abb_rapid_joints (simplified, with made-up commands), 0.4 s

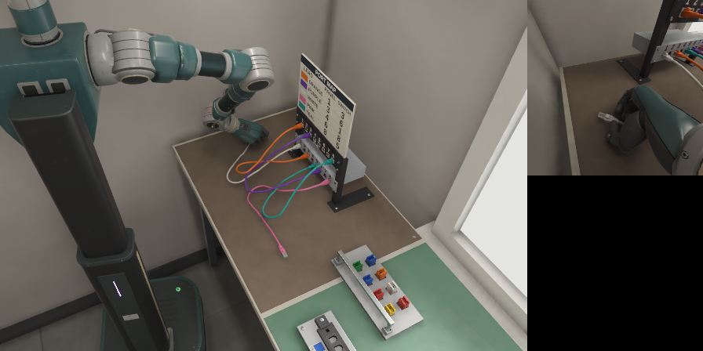R joints 40 62 -99 87 -161 75 15, 374 -494 828, 47 -26 -84, -47 -88 1, 7, tips 18 31 107, 18 63 108, 7 43 74, -10 40 66, -21 39 60. Torso joints 881. Base. Camera -835 -306 1908, 67 -12 -73, -18 -98 0
MoveAbsJ [39.8,62.2,-99.4,87.2,-160.6,75.2,15.2], v10, fine, tool0;
g_MoveTo 7.4;
Set_thumb [17.6,30.9,106.6];
Set_index [18.0,63.2,108.2];
Set_middle [6.6,43.4,73.9];
Set_ring [-10.1,39.9,66.4];
Set_little [-21.5,39.4,59.9];
Set_torso [881.0];
Set_base [0.0,0.0,0.0];

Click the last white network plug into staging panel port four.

MoveAbsJ [39.6,61.4,-99.4,86.4,-160.6,75.1,15.4], v10, fine, tool0;
g_MoveTo 7.1;
Set_thumb [17.3,30.8,106.0];
Set_index [17.8,63.3,107.4];
Set_middle [6.5,43.0,73.6];
Set_ring [-10.1,39.9,66.3];
Set_little [-21.3,39.4,60.0];
Set_base [0.0,0.1,0.0];
